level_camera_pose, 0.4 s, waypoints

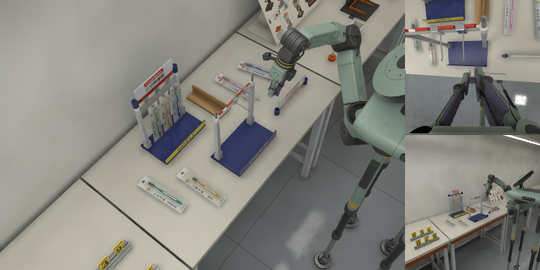R 181 1290 1057, -22 97 -5, 63 18 76, 12. Base. Camera 1611, -5 83 56, 100 6 0
R545822514478597495563518576012 B500500500

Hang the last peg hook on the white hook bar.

R538817512478597488589525537000
